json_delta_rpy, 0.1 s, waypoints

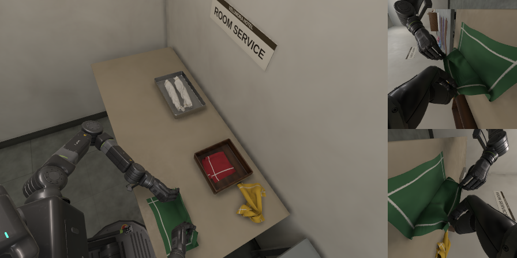R 442 -72 900, 76 8 -64, -7 100 4, 0, tips 11 49 120, 18 52 125, 4 56 126, -12 48 122, -28 50 110. L 435 116 901, 77 0 -64, -4 100 -4, 0, tips 18 -48 121, 24 -59 126, 4 -51 123, -12 -51 121, -27 -53 110. Base. Camera 341 -154 1875, 28 49 -82, 92 -39 8

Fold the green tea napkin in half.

{"right": {"position": {"x": -7.5, "y": -0.5, "z": -1.2}, "rotation": {"roll": -0.3, "pitch": 0.2, "yaw": 0.0}, "thumb": {"thumb_x": 7.0, "thumb_y": 18.3, "thumb_z": -9.8}, "index": {"index_x": 2.4, "index_y": -16.1, "index_z": -7.0}, "middle": {"middle_x": 0.6, "middle_y": -9.1, "middle_z": -5.0}, "ring": {"ring_x": 0.0, "ring_y": 1.3, "ring_z": 0.0}, "little": {"little_x": 0.1, "little_y": 1.4, "little_z": 0.0}}, "left": {"position": {"x": -9.4, "y": -0.6, "z": -1.1}, "rotation": {"roll": 0.3, "pitch": 0.3, "yaw": 0.0}, "thumb": {"thumb_x": 1.5, "thumb_y": -20.9, "thumb_z": -11.4}, "index": {"index_x": -3.3, "index_y": 18.8, "index_z": -8.1}, "middle": {"middle_x": 0.4, "middle_y": 4.0, "middle_z": -1.9}, "ring": {"ring_x": 0.0, "ring_y": -1.3, "ring_z": 0.0}, "little": {"little_x": -0.3, "little_y": -1.3, "little_z": 0.0}}, "base": {"forward": 0.3, "left": -0.1, "turn_left": 0.0}}
